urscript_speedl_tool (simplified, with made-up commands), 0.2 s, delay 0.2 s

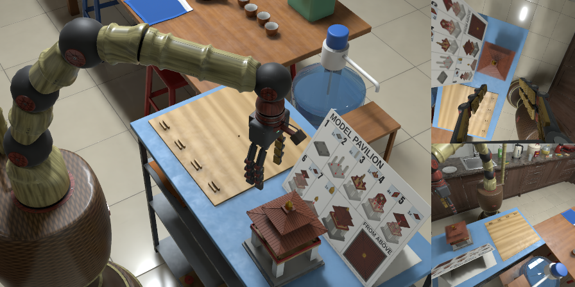R 112 1141 971, 1 100 -1, -63 0 -77, 80. Camera 1507, -1 73 68, 100 1 0

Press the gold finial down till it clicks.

halt
